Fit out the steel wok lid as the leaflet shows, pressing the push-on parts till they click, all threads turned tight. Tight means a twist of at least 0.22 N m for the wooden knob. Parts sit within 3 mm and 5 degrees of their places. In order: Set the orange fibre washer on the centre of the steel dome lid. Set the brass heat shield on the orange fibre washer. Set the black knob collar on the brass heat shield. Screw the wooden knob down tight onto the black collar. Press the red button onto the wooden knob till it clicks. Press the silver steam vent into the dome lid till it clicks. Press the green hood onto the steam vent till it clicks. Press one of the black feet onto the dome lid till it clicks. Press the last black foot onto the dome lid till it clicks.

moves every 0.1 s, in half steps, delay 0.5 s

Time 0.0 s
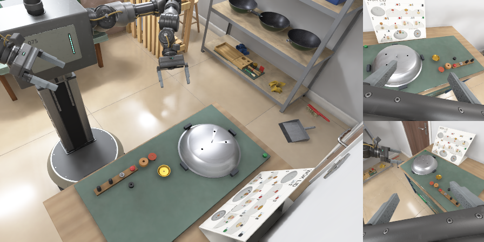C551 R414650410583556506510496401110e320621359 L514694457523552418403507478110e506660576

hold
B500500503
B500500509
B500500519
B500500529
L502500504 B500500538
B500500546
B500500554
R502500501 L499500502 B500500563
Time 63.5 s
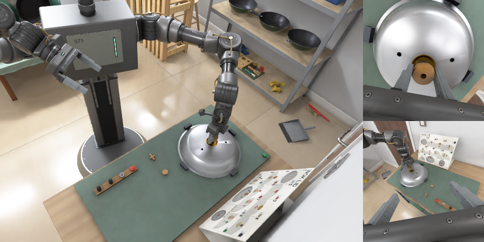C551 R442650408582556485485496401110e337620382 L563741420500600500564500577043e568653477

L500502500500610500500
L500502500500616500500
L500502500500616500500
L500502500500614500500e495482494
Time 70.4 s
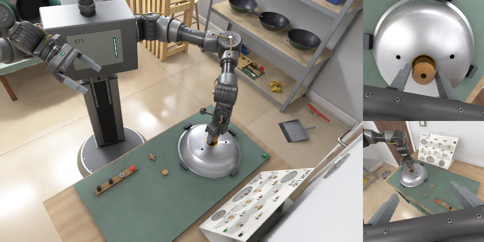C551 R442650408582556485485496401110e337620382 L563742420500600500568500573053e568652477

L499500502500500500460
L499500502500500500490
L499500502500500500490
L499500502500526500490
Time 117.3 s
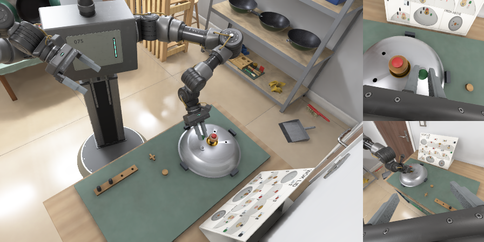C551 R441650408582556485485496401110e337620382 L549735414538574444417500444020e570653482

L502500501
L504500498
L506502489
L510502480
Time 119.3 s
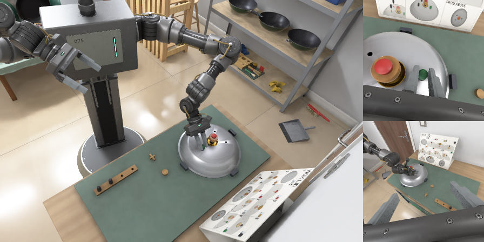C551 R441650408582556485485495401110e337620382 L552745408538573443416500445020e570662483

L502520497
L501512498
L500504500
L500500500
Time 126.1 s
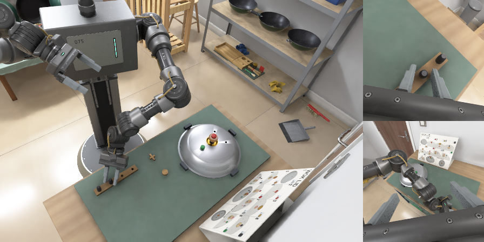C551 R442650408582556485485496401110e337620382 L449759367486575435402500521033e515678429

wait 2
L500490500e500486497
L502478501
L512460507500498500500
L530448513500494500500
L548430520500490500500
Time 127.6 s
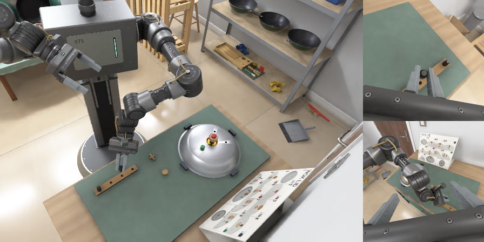C551 R442650408582556485485496401110e337620382 L463738373492575434401499512016e525664432

L603484547501486498500
L607494548501486498500
L606498547500486500500
L604500548500486500500e569502584
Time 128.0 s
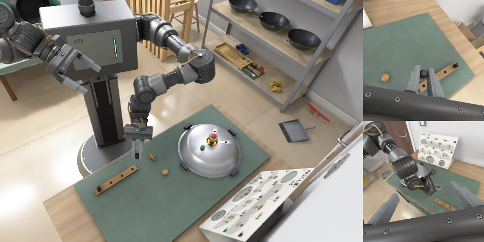C551 R441650408582556485485496401110e337621382 L480725381499574433400500501016e536651439

L603500547500486500500e564504588
L603500547501486498500e560508595
L604500548500486500500e559514604
L604500548500486500500e552516609
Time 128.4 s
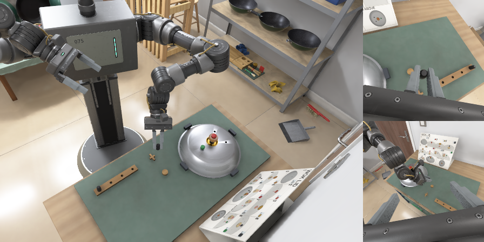C551 R442650408582556485485496401110e337620382 L501721391506575434400500491016e550647452

L607500548500486500500e545518611
L606500547500486500500e535514611
L603500547500486500500
L603498547500486500500
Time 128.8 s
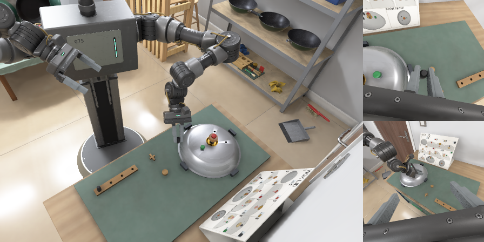C551 R442650408582556485485496401110e337620382 L522722401512575435402500481016e564649471

L602502549500486500500
L604506548500484500500
L603518547500484500500
L588542540500484500500
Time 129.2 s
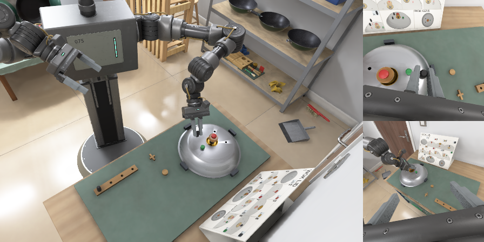C551 R442650408582556485485496401110e337620382 L544722410519575437404500471016e573652493

L571564532498482499500
L544574522500484497500
L521570512501488498500e502520494
L506554502500492500500e503514487
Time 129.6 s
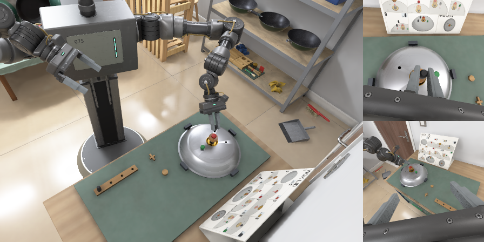C551 R442650408582556485485496401110e337620382 L565722420525575439408500462016e576656514

L502534501e500504490
L499516502e498504496
hold
hold
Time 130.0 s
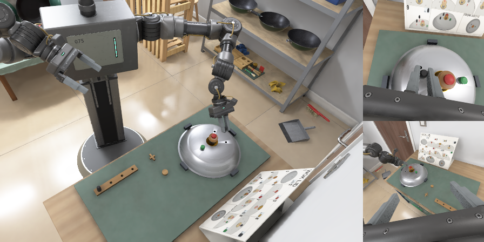C551 R442650408582556485485496401110e337620382 L578735427532575442413500451016e576661523

hold
hold
hold
L505502491
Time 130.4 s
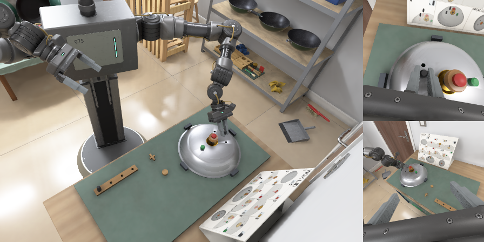C551 R442650408582556485485496401110e337620382 L578741427533575443414500449016e576663521

L509502482
L514504473
L515504471
L513506477
L507506485
L502510494
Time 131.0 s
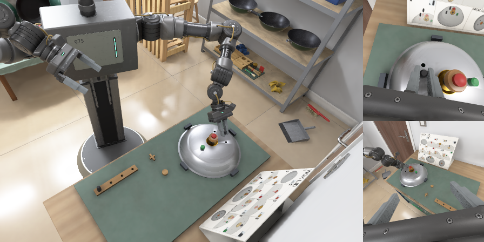C551 R442650408582556485485496401110e337620382 L579742426533575443414500449016e576663521

L501512498
L500516500
L500516500
L500518500
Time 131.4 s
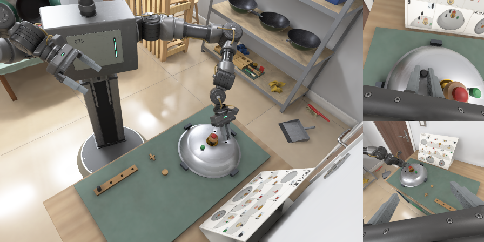C551 R442650408582556485485496401110e337620382 L582743421533575443414500449016e576664516

L501518498
L501518498
L502524497
hold
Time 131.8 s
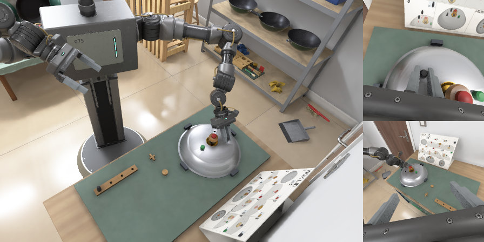C551 R442650408582556485485495401110e337620382 L582745420533575443414500449016e576665515

hold
L501514498
L500504500
L500500500
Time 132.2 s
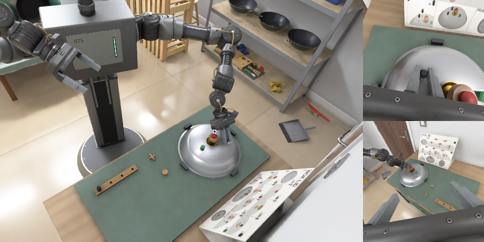C551 R441650408582555485485495401110e337620382 L582747420534574442414500449016e576666514

L500496500
hold
hold
hold
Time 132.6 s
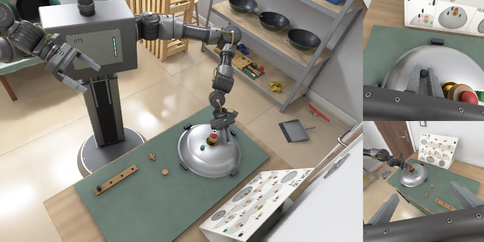C551 R441650408582555485485495401110e337620382 L582747420534574442414500449016e576666514

hold
L497498500
L499500502500498500511
hold
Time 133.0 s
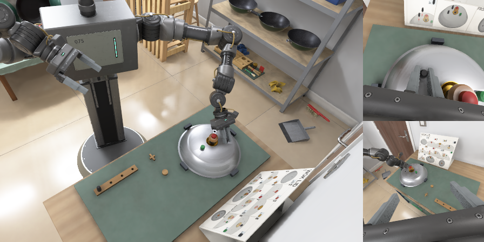C551 R442650408582556485485496401110e337620382 L582747420533575443414500449016e576666515

L499500502500500500500
hold
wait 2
L500492500
L500478500
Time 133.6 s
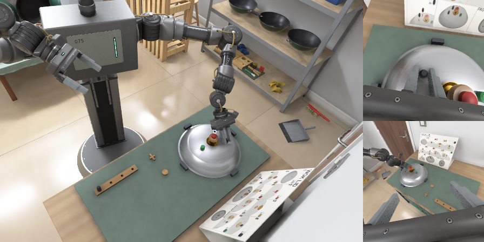C551 R442650408582556485485496401110e337620382 L582747420534575443414500449027e576666514

L498454499500502500500
L494434498500506500503e500472513
L477422490500512500500e499466507
L456424481500516500504e499466494
L428450469500516500500
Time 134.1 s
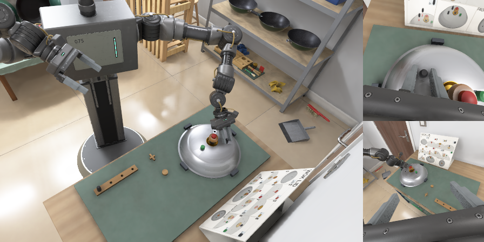C551 R442650408582556485485496401110e337620382 L582746420534575443414500449027e576666515

L405480459502516501500
L393498455502516501500
L392502454500516500503
L390502455500516500500
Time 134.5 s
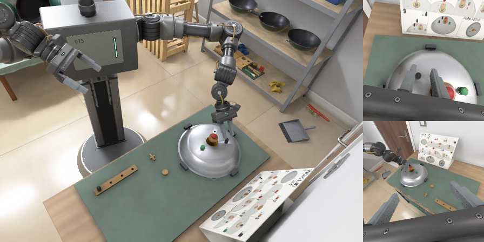C551 R442650408582556485485495401110e337620382 L579733419530575441411500454031e576661517

L392500456500516500500e482486402
L395500456500514500500
L393498455500514500503
L392500456502516501500
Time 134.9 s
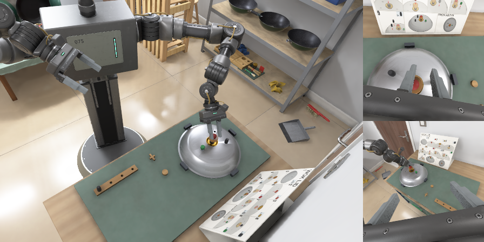C551 R442650408582556485485496401110e337620382 L560728411523575438406500465034e576658507

L392500456500516500500
L392500456500516500500e448492401
L392500456500516500503e441488406
L395498456500516500500
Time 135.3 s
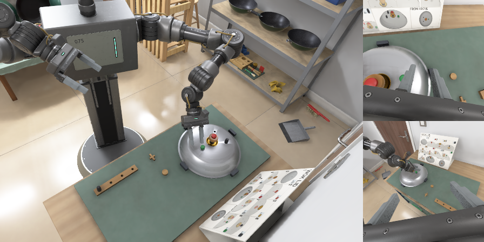C551 R442650408582556485485495401110e337620382 L538728401517575436403500475037e572656488

L394500458500516500500
L394502458500516500500
L394502458500514500500
L394506458500514500500e423502433
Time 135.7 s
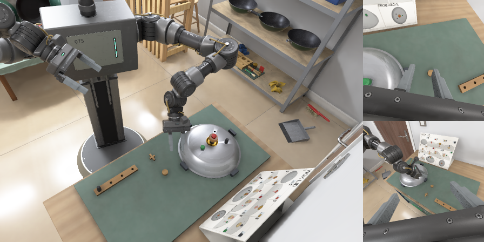C551 R442650408582556485485496401110e337620382 L516728392509575435401500486040e563655468

L392510456500516500503e422506437
L395518459500516500500e426518445
L395524459500516500504e425528449
L397530460500516500500e426532455
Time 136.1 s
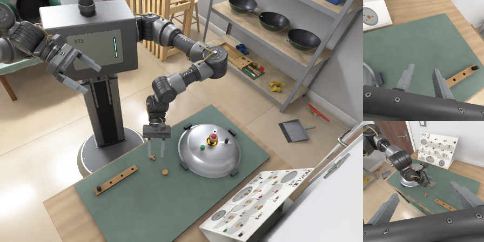C551 R442650408582556485485496401110e337620382 L494729383502575434400500497040e550654450

L399536460500516500500e427536461
L403540462499516502500e428536469
L406548465499516502500
L419542467500514500500
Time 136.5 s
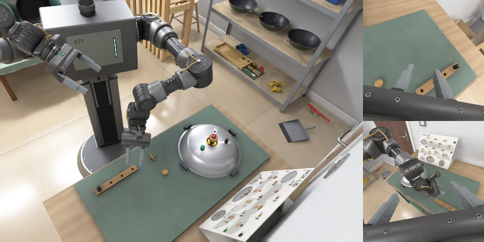C551 R442650408582556485485496401110e337620382 L473731374495576435400500507044e534656437

L435538472500512500500
L458528482499508502500
L475518490499506502500
L491508495
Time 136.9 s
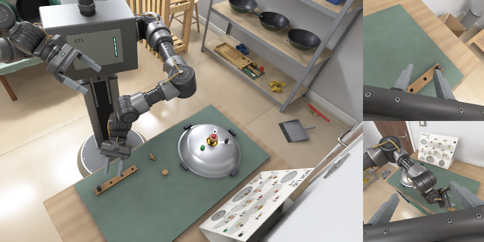C551 R442650408582556485485496401110e337620382 L452739366488576436402500518044e518663429

hold
hold
hold
L498508496500500500495
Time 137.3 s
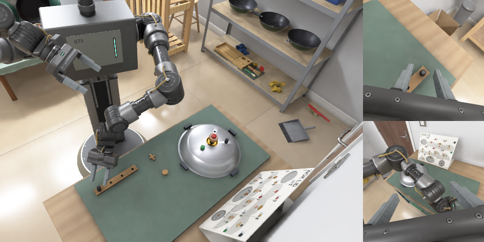C551 R441650408582556485485496401110e337620382 L440746361483576437403500526044e507669425

L496518492500500500489
L496530492
L499536492
L499540494
L500538500
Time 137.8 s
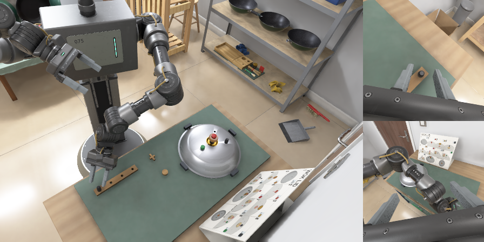C551 R442650408582556485485496401110e337620382 L439747360482576437404500527044e506670425

L502530501
L499520502
L500510500
hold
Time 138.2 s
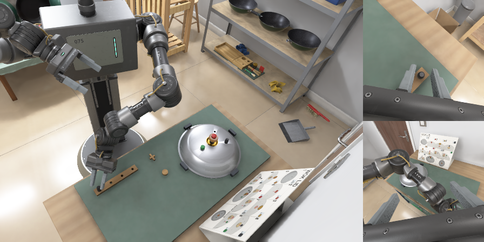C551 R442650408582556485485496401110e337620382 L438752358483576437404500527033e504674425

hold
L500500500500500500467
hold
hold
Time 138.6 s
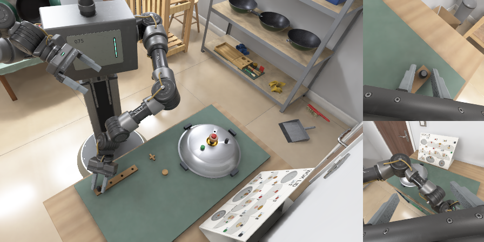C551 R442650408582556485485496401110e337620382 L438759358483576437404500527033e503679426

hold
hold
hold
hold
hold
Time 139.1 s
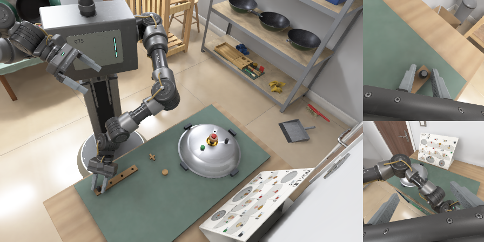C551 R442650408582556485485496401110e337620382 L438759358483576437404500527026e503679426

L502488501
L505478504500498500500
L522470514500494500500
L545468530500488500500
L572464544500482500500e559468513
L588464553500478500500e565468518
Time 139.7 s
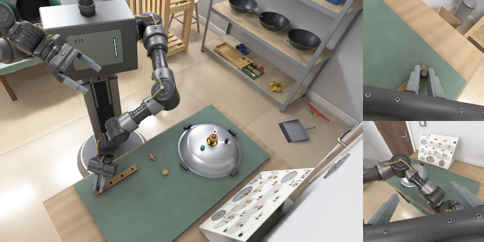C551 R442650408582556485485496401110e337620382 L438759358483576437404500527016e503679426

L595464557501476498500
L597466561501474498500
L597468561501474498500
L597472561500474500500
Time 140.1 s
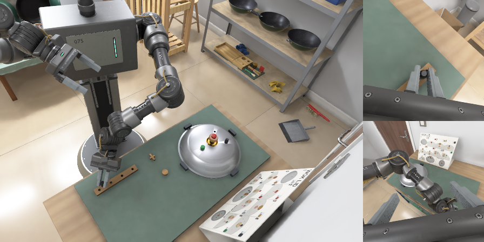C551 R441650408582556485485496401110e337620382 L444753362486575436402500521016e508676426

L602476561500474500500
L602482564501474498500e546468526
L602488564501474498500e538452522
L600492563501474498500e531442522
